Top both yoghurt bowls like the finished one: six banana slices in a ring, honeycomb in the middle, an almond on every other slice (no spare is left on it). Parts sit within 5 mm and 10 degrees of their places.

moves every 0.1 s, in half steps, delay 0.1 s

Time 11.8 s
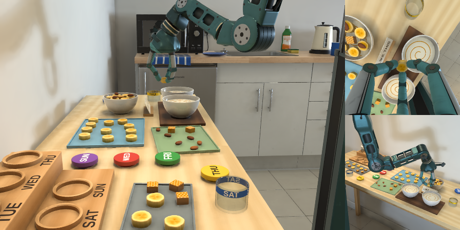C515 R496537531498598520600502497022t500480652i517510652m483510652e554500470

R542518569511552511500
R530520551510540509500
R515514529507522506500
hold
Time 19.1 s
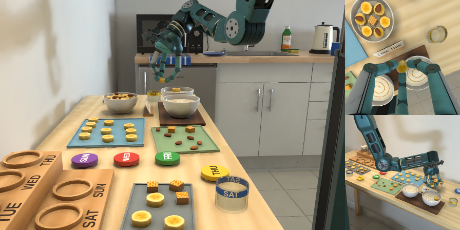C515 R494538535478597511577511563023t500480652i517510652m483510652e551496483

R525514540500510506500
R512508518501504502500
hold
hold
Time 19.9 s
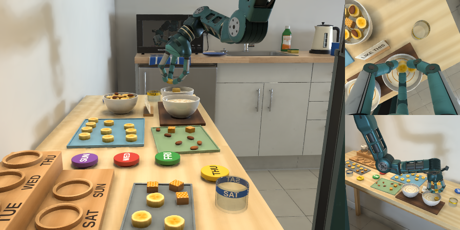C515 R499540544474596513581514556023t500480652i517510652m483510652e554495486

R499534498
R500526500
R500516500
R500510500t500503499i496498498m503499499
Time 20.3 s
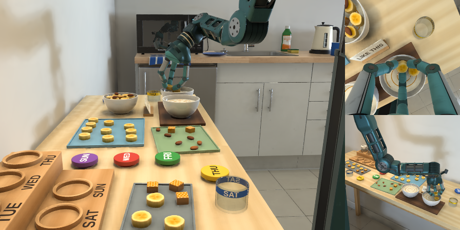C515 R499547544475596513581514556023t500480652i517510652m483510652e554495486

Rt500501500i499499500m501499500
Rt500499500i501500500m499500500
R500500500t500499500i501501500m499501500
Rt500498500i502501500m498501500
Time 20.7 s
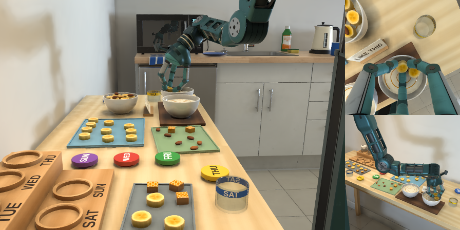C515 R499548544474596513581514556024t500480653i518510653m482510652e554495486

Rt500497500i502501500m498501500
hold
Ri502501500
R500498500t500498500i502501500m498501500
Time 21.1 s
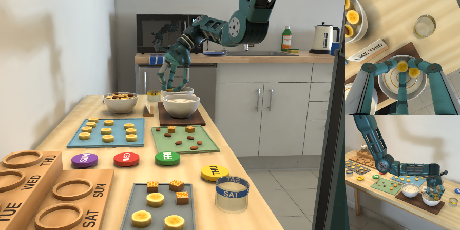C515 R499548544474596513581514556029t500477653i520511653m480511652e554495486

R500482500t500498500i503501500m497501500
R498466493t500498500
R487464470499502498500t500498500i502501500m497501500
R475472439496502493500
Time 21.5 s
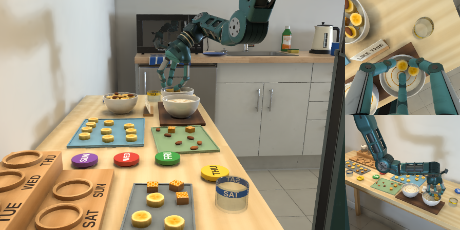C515 R499544544474596513581514556034t500474653i522513653m478513652e554495485

R461482411494502490500
R454490393495502488500
R452500384495502488500
R452508384492502490500
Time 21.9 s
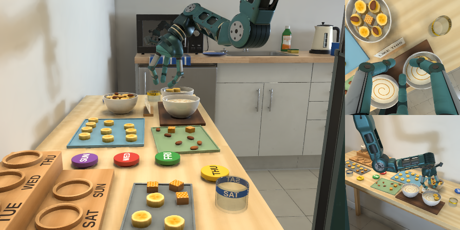C515 R492540527481598510583511555037t500473653i523513653m476514652e553498476

R454514386492502490500
R453518388492502490500
R453522388492502490500
R453528390492502490500
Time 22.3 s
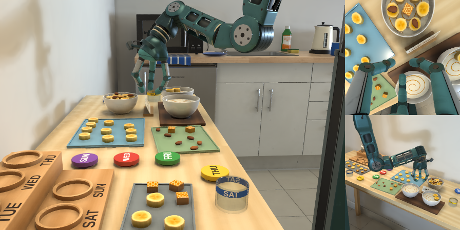C515 R482543503489599506585506553037t500473653i523513653m476514652e552500467

R455534397494502490500
R461538407494502490500
R469540428496502493500
R478536449497502495500
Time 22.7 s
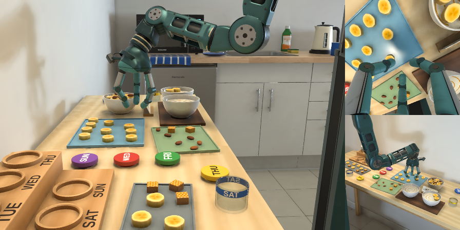C515 R473550481498600502586501551037t500473653i523513653m476514652e549500462

R488522474
hold
R500500500498500501500
hold
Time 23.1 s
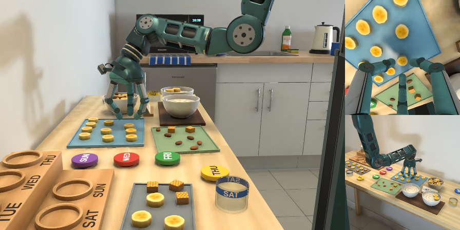C515 R470555474500600501586499551037t500473653i523513653m476514652e548500461

hold
R500514500
R500530500
R500534500
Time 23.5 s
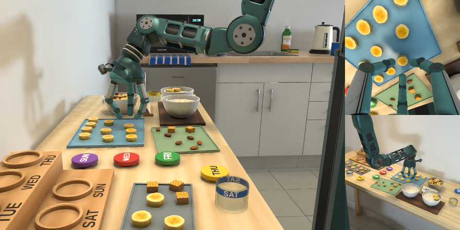C515 R470556474500600500586500550037t500473653i523513653m476514652e548500461

R499528502t500502500i499499500m502499500
R499518502t500504499i495497498m504498499
R500510500t500502500i498499500m502499500
R500504500t500505500i496498500m504498500
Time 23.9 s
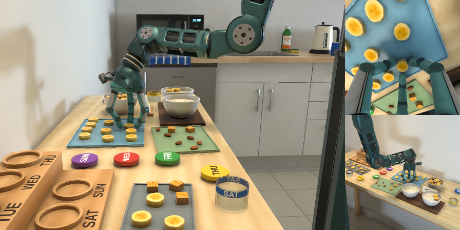C515 R470562474500600500586500551034t500475652i522513652m478513652e548500461

Ri497498501
Rt500505500i496498500m504498500
Rt500504500i496498500m504498500
Rt500501500i498499499m501500500
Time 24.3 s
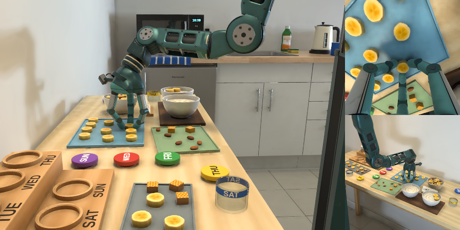C515 R470562474500600500586500551025t500479653i518511653m481511652e548500461

Rt500504498i494497497m505497498
Ri493496497m505497497
R500498500i494497497
R500484500
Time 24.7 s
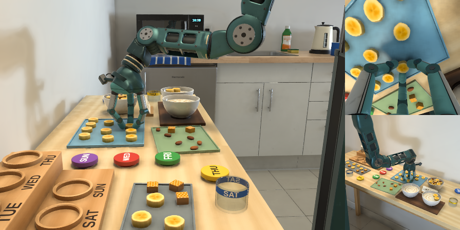C515 R470562474500600500586500551023t500480652i517510652m482510652e548500461

R501466502500502500500
R509450519499512502500i495497498
R520442541497526505500
R532440566492536508500
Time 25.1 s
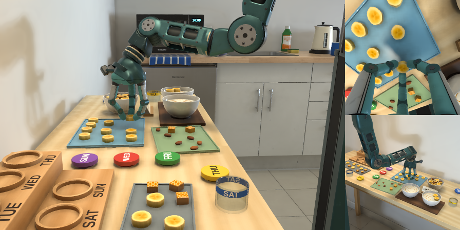C515 R471554477499600500589501546023t500480652i517510652m482510652e549500461

R542444585492542508500
R547454597490544508500
R548462602490544508500
R547470603490544508500
